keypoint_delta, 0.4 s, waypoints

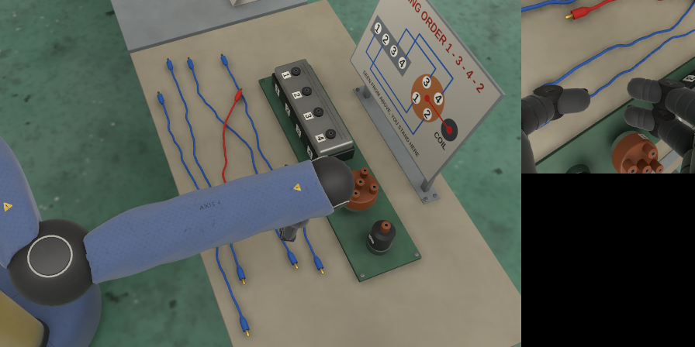R 52 1085 575, -15 90 41, 14 -39 91, 33, tips 0 -29 159, 15 27 160, -15 27 160. Base. Camera 1251, -1 85 52, 100 1 0

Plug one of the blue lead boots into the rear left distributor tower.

R514517485511504480547522464t500500500i500500500m500500500 B500500500
